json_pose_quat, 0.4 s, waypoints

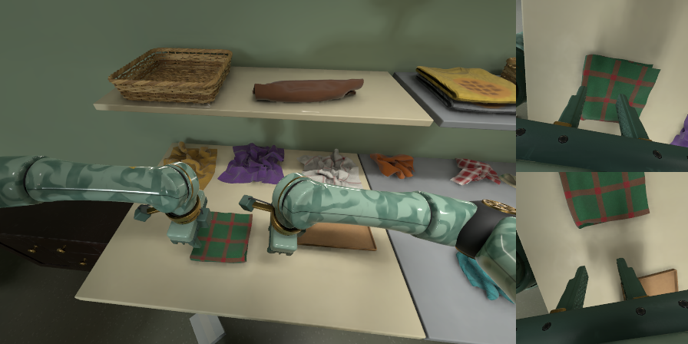R 369 -5 931, 13 18 -98, 99 1 14, 42. L 367 182 924, 8 0 -100, 100 0 8, 42. Base. Head 6 46. Camera 136 8 1406, 69 7 -72, 10 -100 0
{"right": {"position": [0.369, -0.005, 0.931], "rotation": [0.013, -0.694, -0.712, -0.111], "gripper": 0.042}, "left": {"position": [0.367, 0.182, 0.924], "rotation": [0.028, 0.706, 0.707, 0.026], "gripper": 0.042}, "base": [0.000, 0.000, 0.000], "head": [0.098, 0.800]}

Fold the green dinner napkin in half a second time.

{"left": {"position": [0.366, 0.192, 0.904], "gripper": 0.021}}
